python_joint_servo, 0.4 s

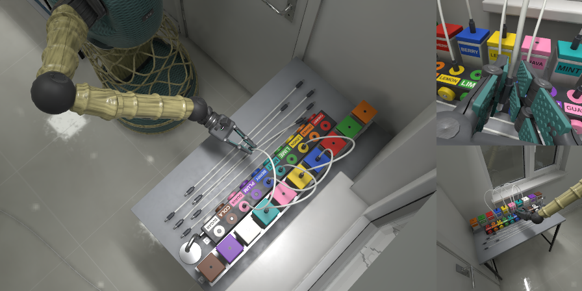R joints 131 33 32 119 8 48 143, 853 -151 195, 93 17 -32, 9 -97 -23, 14. Torso joints 563. Base. Camera 1115 -549 1630, -23 22 -95, 74 67 -2
arm.servo_j([2.285, 0.581, 0.553, 2.079, 0.138, 0.841, 2.501])
arm.gripper.move(0.014)
torso.move(0.563)
base.move(0.000, 0.000, 0.000)

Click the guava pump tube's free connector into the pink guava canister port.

arm.servo_j([2.156, 0.770, 0.584, 1.921, -0.499, 0.753, 2.554])
arm.gripper.move(0.000)
